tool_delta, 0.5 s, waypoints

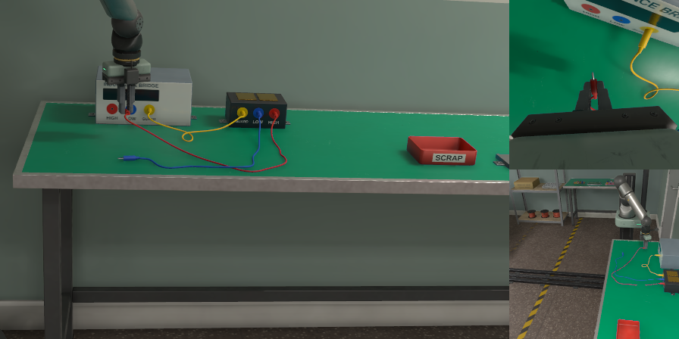R -287 588 2075, -1 100 7, 88 -2 48, 10. Base. Camera 666, 2 33 94, 100 -7 0

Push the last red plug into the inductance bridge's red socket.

R578491528500502542490 B500500501
